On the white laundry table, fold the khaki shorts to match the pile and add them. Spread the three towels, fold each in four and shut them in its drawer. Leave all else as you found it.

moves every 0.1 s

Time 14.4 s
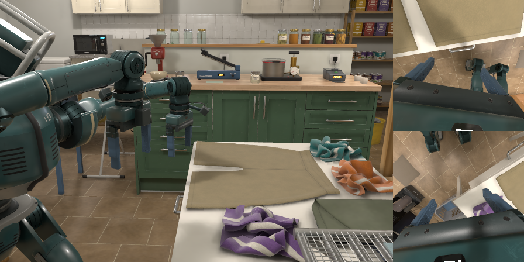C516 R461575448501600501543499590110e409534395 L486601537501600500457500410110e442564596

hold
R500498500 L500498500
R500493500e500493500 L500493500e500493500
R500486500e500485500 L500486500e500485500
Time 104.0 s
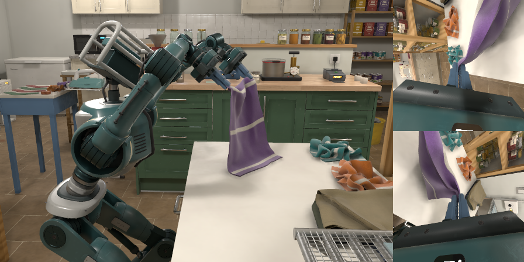C516 R527551565574565482558425467004e476528502 L554552612565567463442575533004e470552676

B496517515
B497513510
B498507506
hold
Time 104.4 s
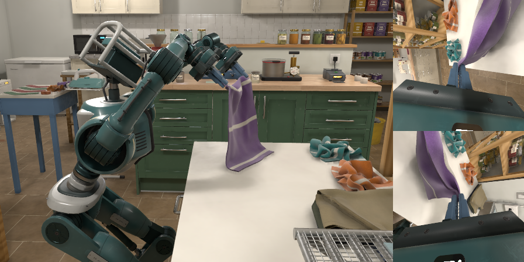C516 R526551575574565485559426469004e477528510 L551552623566567465441575531004e465552684

hold
hold
hold
hold
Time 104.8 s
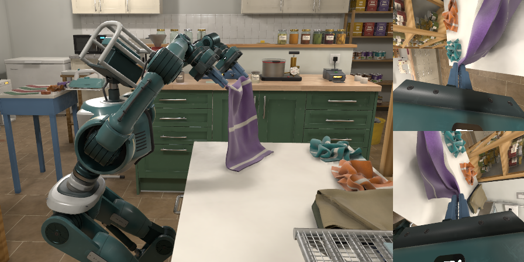C516 R526551574574565485559426469004e477528509 L551552622566567466441574531004e465552684

hold
R500497500 L500498500
R500492500e500492500 L500492500e500492500
R500486500e500485500 L500485500e500485500
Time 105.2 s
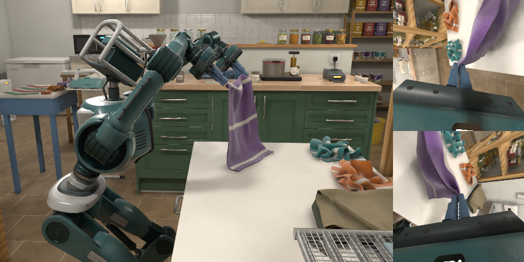C516 R526550574574565485559426469004e477527510 L551550622566567466441574531004e465550684

R500481500e500481500 L500480500e500481500
R500476500e499480501 L500477500e501479499
R499476500e499479501 L500477500e501478499
R499478500e499479500 L500478500e500479499
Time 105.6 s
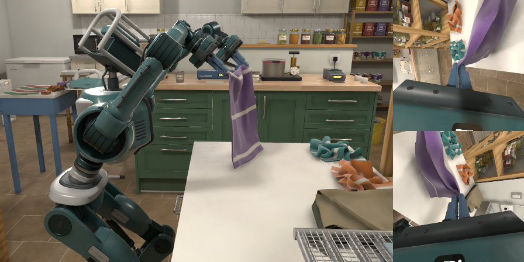C516 R526539574574565485559426469004e476518510 L551539622566567466441574531004e465541683

R500481500e500480500 L500480500e500480500
R501481500e501481500 L500481500e500480500
R500481500e501480500 L500481500e500480500
R500480500e500479500 L500480500e500480500
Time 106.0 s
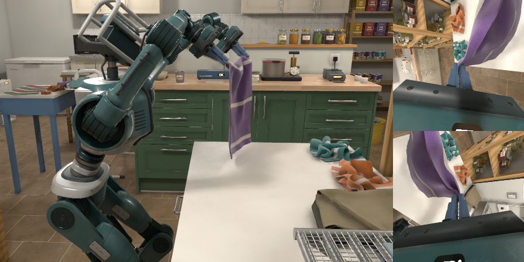C516 R526530574574565485559426469004e476509510 L551530622566567466441574531004e465532683

R500480500e500479500 L500480500e500480500
R500479500e500480500 L500479500e500480500
R500480500e500480500 L500479500e500480500
R500480500e500480500 L500480500e500480500
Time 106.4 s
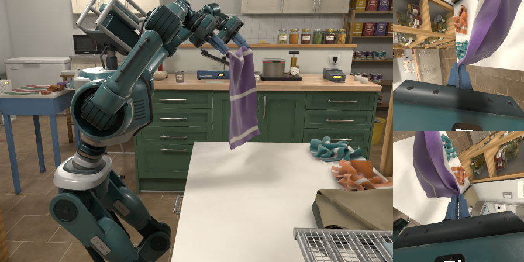C516 R526521574574565485559426469004e476500510 L551521622566567466441574531004e465523683

R500480500e500480500 L500481500e499480500
R500480500e500480500 L500481500e499480500
R500482500e501481499 L500482500e500481501
R500487500e502481499 L500486501e499483502
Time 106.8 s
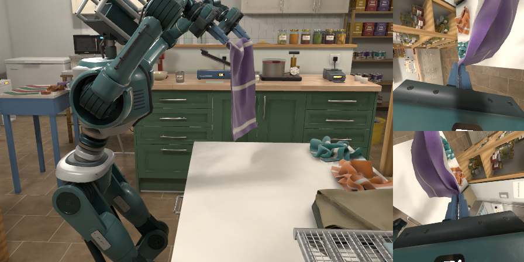C516 R526512574574565485559426469004e476491510 L551513622566567466441575531004e465514683

R500493500e501488499 L500493501e499490502
L500498500
hold
hold
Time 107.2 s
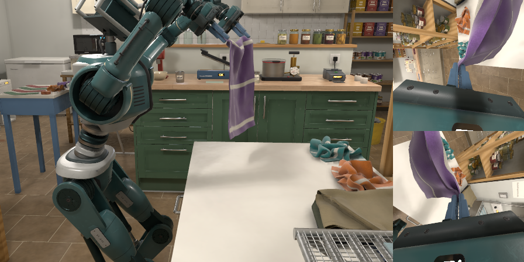C516 R526512574574565485559426469004e477488510 L551512622566567466441574531004e465512684

hold
hold
hold
hold
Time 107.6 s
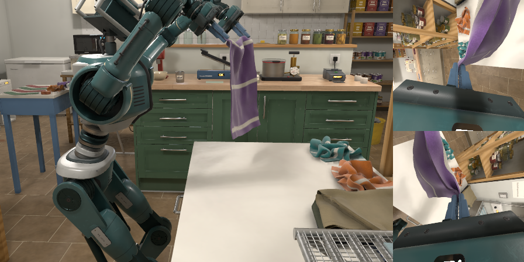C516 R526511574574565485559426469004e477488510 L551512622566567466441574531004e465512684

hold
hold
hold
hold
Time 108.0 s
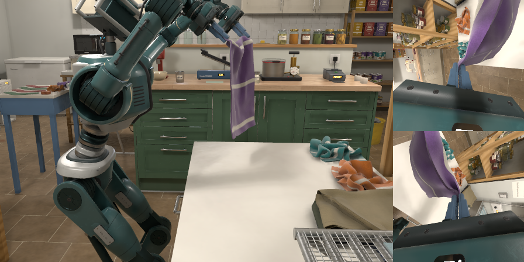C516 R526511574574565485559426469004e477488510 L551512622566567466441574531004e465512684

hold
hold
hold
hold
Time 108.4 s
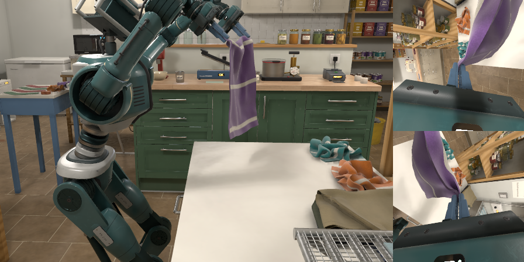C516 R526511574574565485559426469004e477488510 L551512622566567466441574531004e465512684

hold
hold
hold
hold
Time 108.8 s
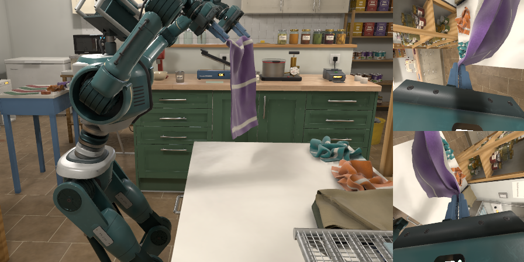C516 R526511574574565485559426469004e477488510 L551512622566567466441574531004e465512684

hold
hold
hold
hold
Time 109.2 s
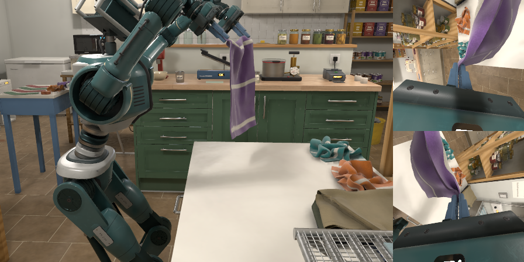C516 R526511574574565485559426469004e477488510 L551512622566567466441574531004e465512684

hold
hold
hold
hold
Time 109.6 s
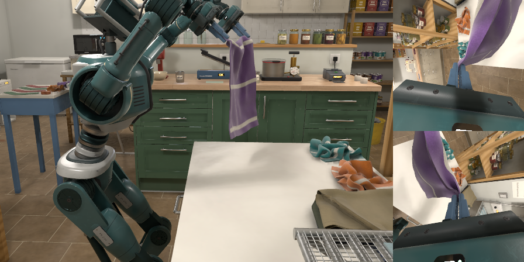C516 R526511574574565485559426469004e477488510 L551512622566567466441574531004e465512684

hold
hold
hold
hold
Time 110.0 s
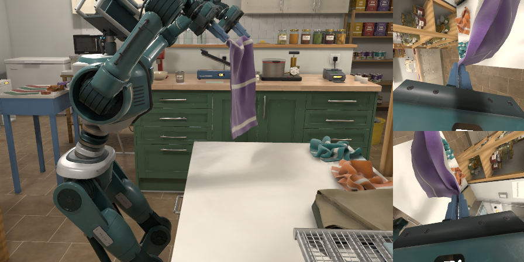C516 R526511574574565485559426469004e477488510 L551512622566567466441574531004e465512684

hold
hold
hold
hold
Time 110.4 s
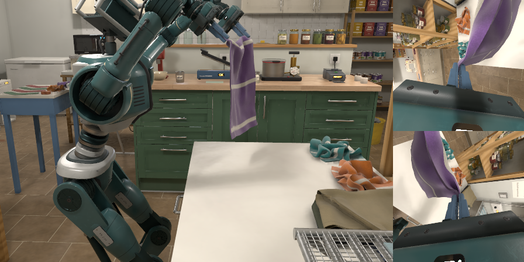C516 R526511574574565485559426469004e477488510 L551512622566567466441574531004e465512684

hold
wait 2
R501500499 L501500499
R510503493499498499500 L507503495500498499500
R520506488499497498500 L514506491499496498500
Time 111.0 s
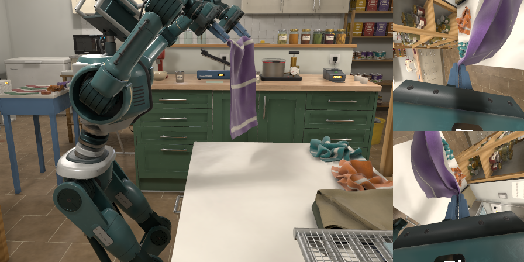C516 R526511574574565485559425470004e477489508 L552512622566567466441575530004e466511683

R525507485499497498500 L518507488499496498500
R525507485499497498500 L518506488499496498500
R524506485499496498500 L517506489499496498500
R524506485498496498500 L517506490499496497500
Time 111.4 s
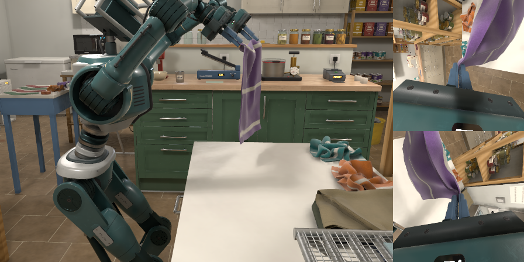C516 R539515567577562488558423474004e481492501 L560515616571564470441577526004e470510679

R524506485498497498500 L517506489499496497500
R524506485499497498500 L517506489499496498500e509492488
R524506485499497498500 L517506489500496498500
R524506485499497498500 L517505489500496497500
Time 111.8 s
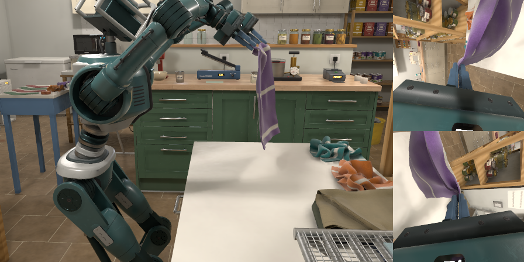C516 R548517561579560490557421477004e484496495 L567518612574562473443579522004e474507675

R524507486499496498500 L517507489499495498500
R524507486498496498500 L517506489499495498500
R524506485498497498500 L517506489499496497500
R524505485499497497500 L517506490499496497500
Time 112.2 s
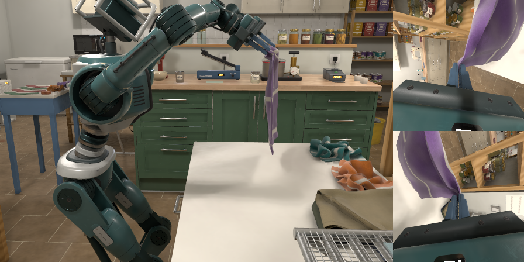C516 R560520553582557493556419482004e486501489 L576521606578558478444581517004e480506669

R524506486499496497500 L517506489499496498500
R524506485499496498500 L517506489499496498500
R524507485499497498500 L517505489499496497500e509496484
R524506486499497498500 L517506489499496497500
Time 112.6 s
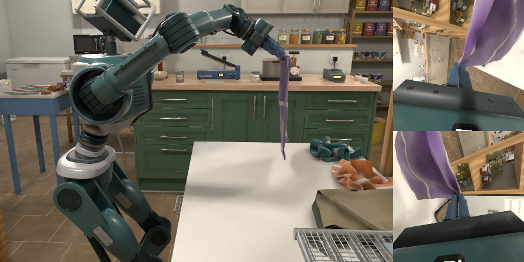C516 R570523548583555496554417486004e488506485 L582523602581556482446583514004e485505662

R524506486498497498500 L517506489500496497500
R524506486498497497500 L517506489500496498500
R524507485499497497500 L517506489499496498500
R524506485499496498500 L517506489499496497500
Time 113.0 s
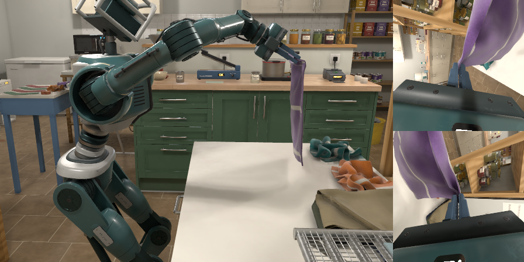C516 R582526540585552499552415490004e490511482 L591526596584553487448585510004e490505654

R524506486499496498500 L517506489499496497500
R524506486499497497500 L516506490499496497500
R524506485499497497500 L516506489499496497500
R523506485499497498500e503507499 L517505489499496498500e509502478
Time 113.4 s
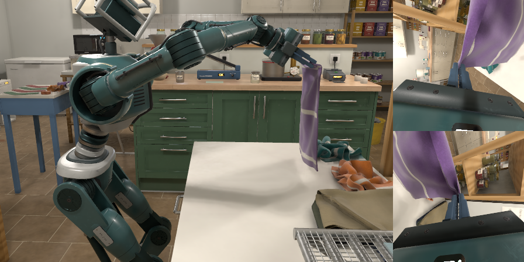C516 R592529535587549502550413494004e493516481 L597529592586550491451587506004e495507646

R523506485498497498500 L517505489499496498500
R522506487498497498500 L515505490500496497500
R514504492499498498500 L510503494
hold
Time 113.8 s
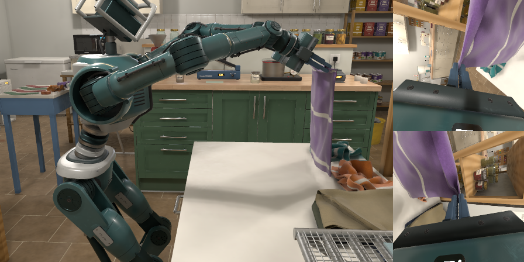C516 R601532529588548506548412497004e494519481 L604531587588547495453588503004e498509638

hold
L499499501
hold
hold
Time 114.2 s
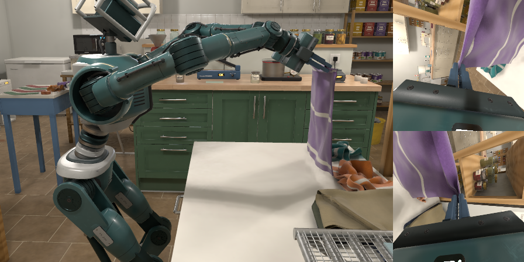C516 R602531529588547506547412497004e494519481 L605531587588547495453588503004e498509638

hold
hold
hold
hold
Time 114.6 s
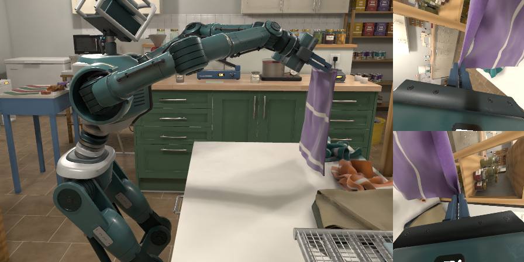C516 R602531529588547506547412497004e494519481 L605531587588547495453588503004e498509638

hold
hold
hold
hold
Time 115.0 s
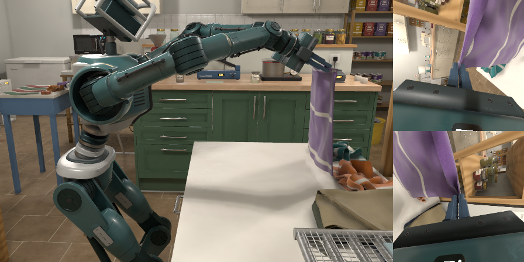C516 R602531529588547506547412497004e494519481 L605531587588547495453588503004e498509638

hold
hold
hold
hold
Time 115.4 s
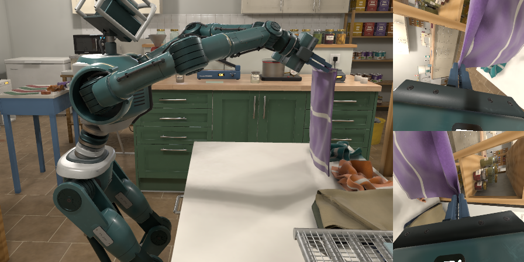C516 R602531529588547506547412497004e494519481 L605531587588547495453588503004e498509638

hold
hold
hold
hold
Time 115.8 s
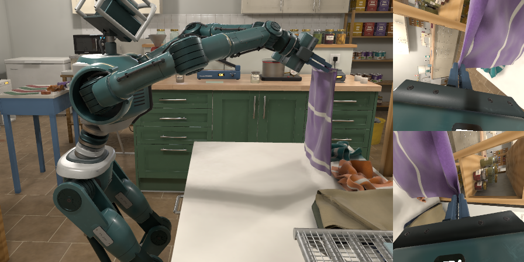C516 R602531529588547506547412497004e494519481 L605531587588547495453588503004e498509638

hold
hold
hold
hold
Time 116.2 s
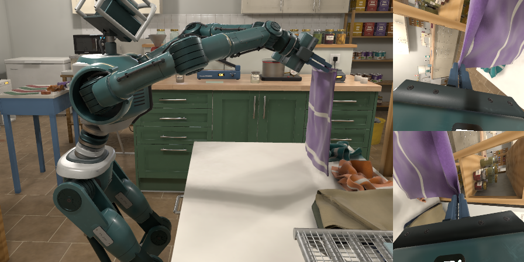C516 R602531529588547506547412497004e494519481 L605531587588547495453588503004e498509638

hold
hold
hold
hold
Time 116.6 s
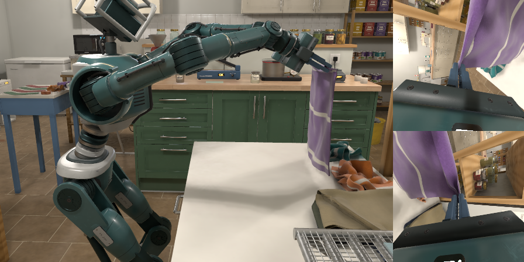C516 R602531529588547506547412497004e494519481 L605531587588547495453588503004e498509638

hold
hold
hold
hold
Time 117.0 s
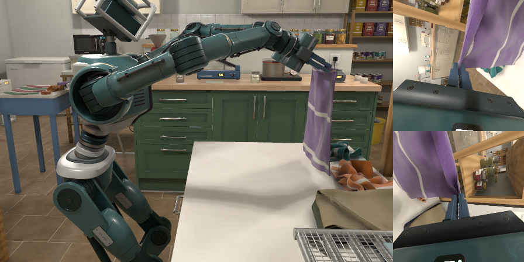C516 R602531529588547506547412497004e494519481 L605531587588547495453588503004e498509638

hold
hold
hold
hold
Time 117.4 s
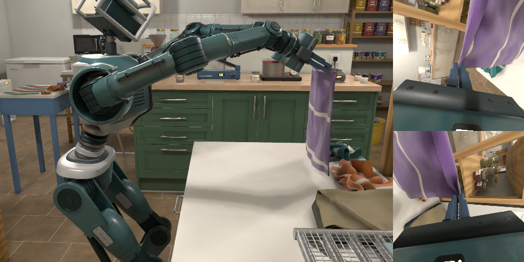C516 R602531529588547506547412497004e494519481 L605531587588547495453588503004e498509638

hold
hold
R496508500500500501500 L496508500499499501500
R491517501500500503500 L491517500499499503500
R488521501500500503500 L488521500500500503500
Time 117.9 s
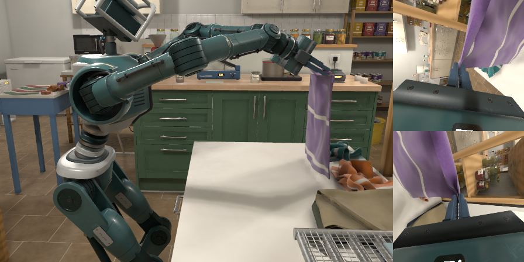C516 R600535529587549506549413497004e494519479 L603535587587549496451587502004e498509639

R487520502500500503500 L487521501500500503500
R486520501500500503500 L485521501500500503500
R484522501500500503500 L484522501500500503500e497498508
R482523501500500503500 L483522501500500504500
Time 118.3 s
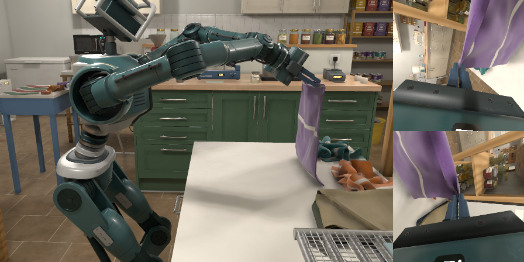C516 R593544529585552506552415497004e492521475 L596544588585552495448585503004e497509643

R481524501499500504500 L480523501500500504500
R478525501500500504500 L478526502500500504500
R476526502500500503500 L476527502500499504500
R474527501500500503500 L473527501500499504500
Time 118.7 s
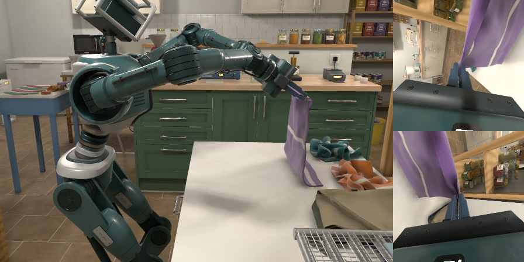C516 R584555530583556506556417497004e490524469 L587555588582557496443582503004e496510648

R472527501500500504500 L471527501500500504500e496499509
R470528501500500504500 L471528502500500504500e496500509
R470528502500500504500e494504490 L470528502500500503500e497503509
R470528501500500504500e495504491 L470529502500500504500e498504508
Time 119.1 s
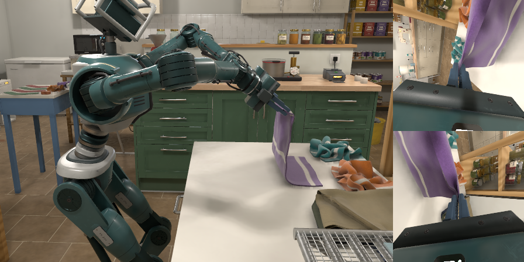C516 R572566530580560506560420496004e488527464 L576566588580560496440580503004e494510653

R470527502500499504500 L469528502500500504500
R470528501500500504500 L469527502500500504500
R470528501500500504500 L470527502500500504500
R471527501500500504500 L472527502501499504500
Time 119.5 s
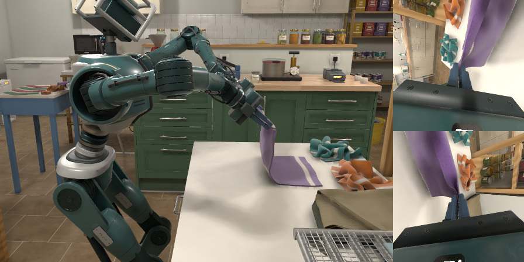C516 R559578531577564506564423496004e486531460 L562578589577564495436577503004e494513656

R473525502500500504500 L473526502501499504500
R474524501e500507498 L473525502500500503500e503506501
R474524501500500502500e500507498 L474524502500500503500e505513504
R474525501500500503500 L474525501500500503500e507521506
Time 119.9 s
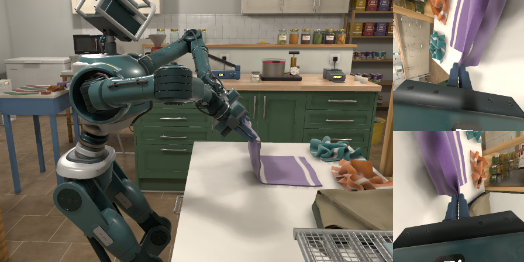C516 R547589532574567507567426496004e486534459 L550589590574567496433574503004e496518657

R474525502500500503500 L474525501500500502500e507519503
R473526502500500503500 L474525502500500502500
R474525501 L474525502501500503500
R475525501500500502500 L474525501501500503500
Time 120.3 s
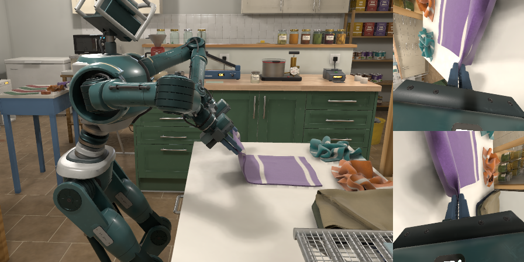C516 R535601533572569507570428496004e487540458 L539601591572569496431572503004e499525657

R475523501500500503500 L475523501500500503500
R475522502500500503500 L475523502e506524501
R477521502500500502500e505512505 L476521502500500502500e505528502
R479519501500500502500 L478519501501500503500e505522498
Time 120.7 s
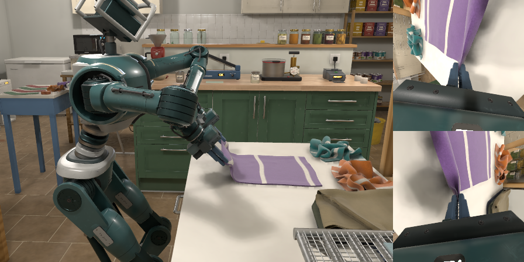C516 R523612533570571507572431496004e488547459 L526612591569572496428570504004e502535657

R479517501500500503500 L480517501e506513495
R481515500 L481515501500500502500
R483513501500500502500 L483513501500500502500
R485511501 L485511501500500502500
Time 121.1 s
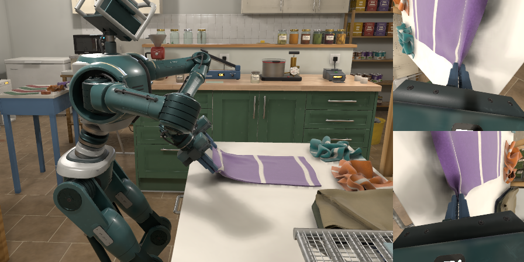C516 R515619534567574507574433496004e489552461 L518619592567574497426567504004e504541655

R486509501 L486509501e501515501
R488507501 L487507501e500517503
R489506500 L489506501e500516502
R490505500 L491505500e501511500
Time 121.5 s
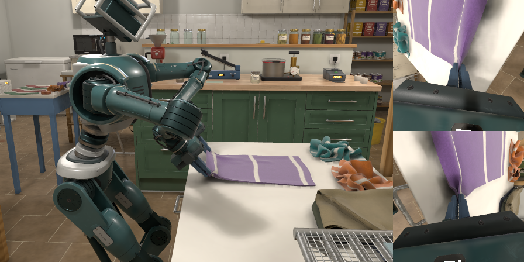C516 R509622534567574507574433496004e490556462 L512622592567574497426567504004e504548655

R491504500 L492504500
L495502500
hold
hold
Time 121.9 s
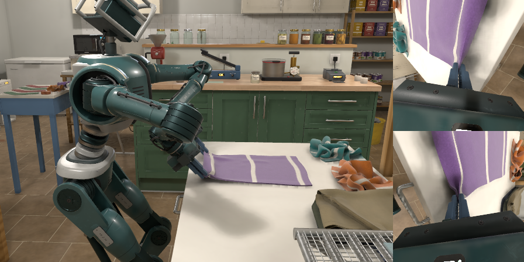C516 R507623534567574507574433496004e490558462 L510623592567574497426567504004e505550654

hold
R499500500500500501510 L499500500500500501510
R499500500500500503512 L499500501500500502512
R499499500500500504500 L499499501500500503500
R499499500500500503508 L498498500500500504508
